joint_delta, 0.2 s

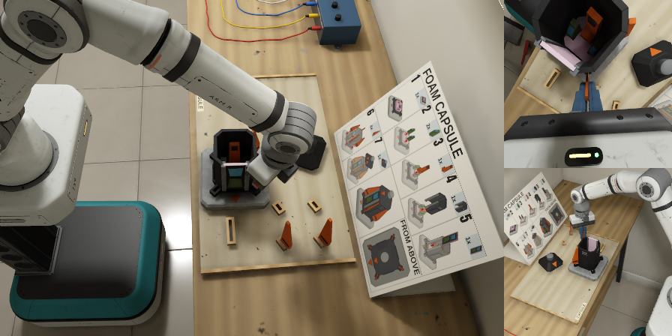R joints 11 35 91 6 62 -150, 602 -81 131, -12 12 -99, 69 72 0, 3. Torso joints 513. Base. Camera 531 -489 911, 5 48 -87, 100 -3 4

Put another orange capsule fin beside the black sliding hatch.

R499501507500492500498 B500500500
